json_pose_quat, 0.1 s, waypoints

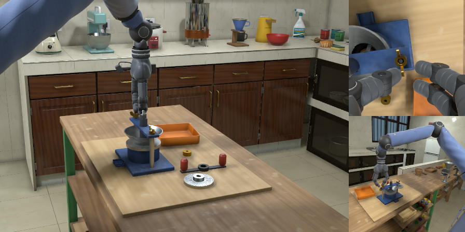R 743 42 169, 0 0 -100, 25 97 0, 17, tips 0 -19 177, 15 21 178, -15 21 178. Base. Camera 207 -1338 616, 41 86 -30, 90 -43 2
{"arm": {"position": [0.743, 0.042, 0.169], "rotation": [0.000, 0.128, 0.992, 0.000], "gripper": 0.017, "thumb": [0.000, -0.019, 0.177], "index": [0.015, 0.021, 0.178], "middle": [-0.015, 0.021, 0.178]}, "base": [0.000, 0.000, 0.000]}

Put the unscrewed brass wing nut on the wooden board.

{"arm": {"position": [0.742, 0.042, 0.169], "rotation": [0.002, 0.127, 0.992, 0.002], "gripper": 0.007, "thumb": [0.000, -0.013, 0.177], "index": [0.015, 0.015, 0.178], "middle": [-0.015, 0.016, 0.178]}, "base": [0.001, 0.000, 0.000]}
